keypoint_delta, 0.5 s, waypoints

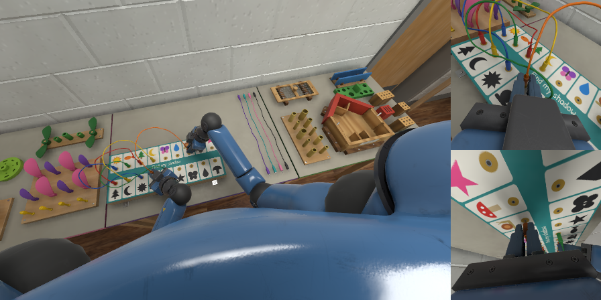R -162 692 359, -50 87 -3, 7 0 -100, 10. L -311 695 243, -70 50 51, 58 0 81, 11. Base. Camera 769, 0 89 46, 100 0 0

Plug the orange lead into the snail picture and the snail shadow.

R499505500503500490501500511 L498503500495502490508502507 B500500500
